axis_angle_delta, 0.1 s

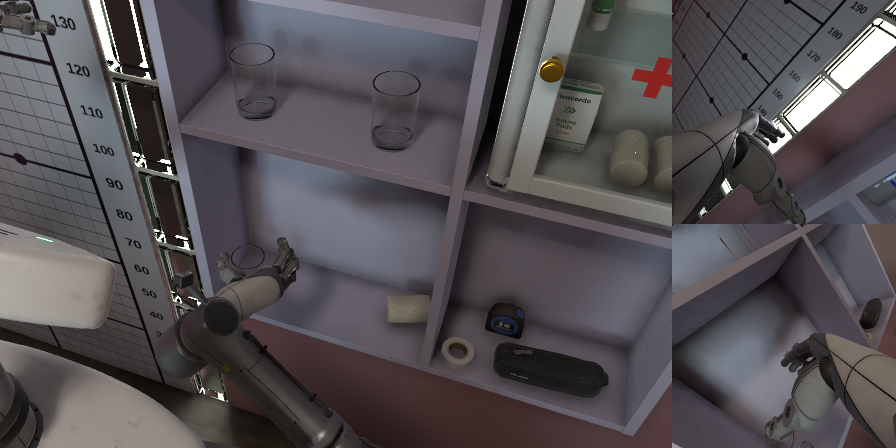R 574 64 255, 83 49 -26, 50 -86 0, 82, tips 11 2 134, 25 100 136, 6 100 135, -12 101 131. L 534 323 670, 78 -60 -19, -61 -79 2, 104, tips 9 10 133, 25 -112 135, 7 -113 135, -11 -113 131. Camera -70 -312 1048, 67 24 -70, 34 -94 1

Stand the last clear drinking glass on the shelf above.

right position: 0.5 0.4 -5.6; rotation: -0.02 0.02 1.00 2.5; gripper: 8.2; thumb: 0.0 0.0 0.0; index: 0.0 0.0 0.0; middle: 0.0 0.0 0.0; ring: 0.0 0.0 0.0
left position: 0.0 0.0 0.0; rotation: 0.33 -0.93 0.14 0.1
